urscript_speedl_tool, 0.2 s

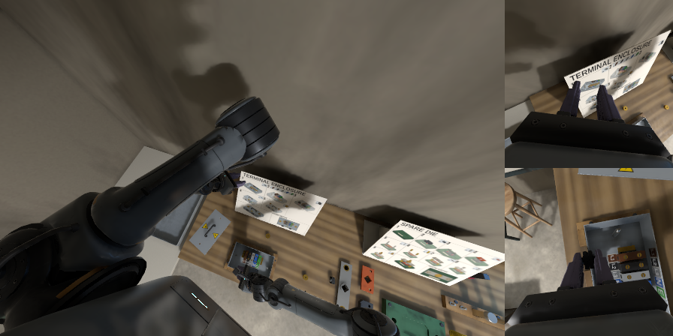R -62 969 -109, -46 87 17, 33 -1 94, 24. L -55 681 265, 55 75 36, 56 -1 -83, 32. Base. Camera 1018, 0 90 43, 100 0 0

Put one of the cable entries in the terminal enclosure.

speedl(in_tool([-0.021, -0.002, 0.037, 0.00, 0.00, 0.00]), a=5) # right
rq_move(255) # right
speedl(in_tool([0.000, 0.000, 0.000, 0.00, 0.00, 0.00]), a=5) # left
rq_move(168) # left
set_base([0.000, 0.000, 0.00])
